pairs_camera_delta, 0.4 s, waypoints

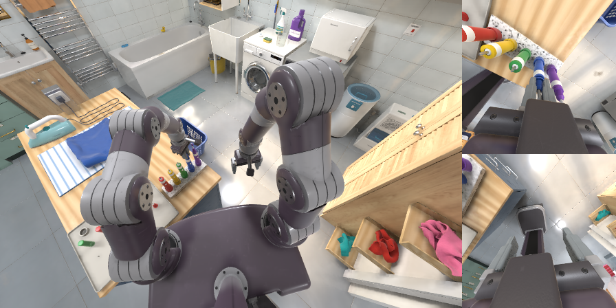R 64 61 702, 0 54 84, 98 -17 11, 94. L -237 7 834, 0 54 84, 34 -79 51, 15. Base. Camera 894, 0 -54 -84

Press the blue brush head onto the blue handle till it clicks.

R: position x=+0 y=-1 z=+1 | L: position x=+0 y=+13 z=+17 rotation rx=-0.1 ry=+0.3 rz=-0.3 grip=-14 | base forward=+0 left=+0 turn_left=+0.0
